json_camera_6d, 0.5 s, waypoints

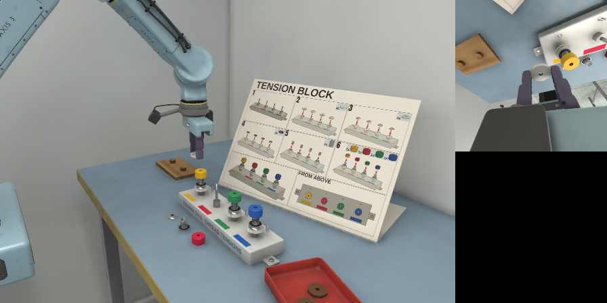R -80 -6 922, -1 94 34, 40 31 -86, 29. Camera 427, 0 -94 -34
{"arm": {"position": [-0.080, -0.006, 0.922], "rotation": [0.916, -0.126, 0.381, 0.401, 0.312, -0.861], "gripper": 0.029}}

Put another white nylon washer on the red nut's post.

{"arm": {"position": [-0.028, 0.042, 0.823], "rotation": [0.965, -0.076, 0.250, 0.261, 0.327, -0.908], "gripper": 0.000}}
